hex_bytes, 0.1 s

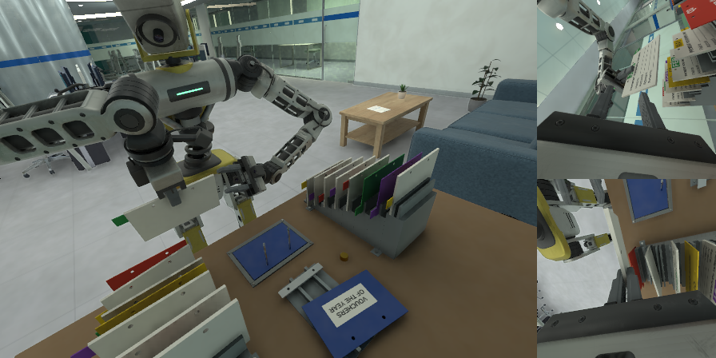R -223 270 386, -14 95 28, 53 31 -79, 4. L -144 320 515, -51 -41 -75, 31 73 -61, 45. Base. Camera 544, -6 54 84, 99 11 0

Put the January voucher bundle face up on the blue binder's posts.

8ED81C7908FB81A844FF88117F67EF8157C17FE974800800800
